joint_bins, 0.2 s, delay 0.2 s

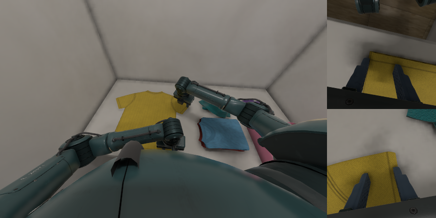R joints 48 35 -59 85 37 -91 91, 538 -266 802, 22 -26 -94, -77 -63 -1, 42. L joints 49 0 -87 101 46 -99 75, 280 -93 802, 6 -2 -100, 35 94 0, 42. Torso joints 400. Base. Head -14 50. Camera 104 -19 1323, 62 -16 -77, -24 -97 0

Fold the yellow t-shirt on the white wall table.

127 127 128 126 127 130 127 97 127 128 127 126 127 130 127 98 128 128 128 128 128 128
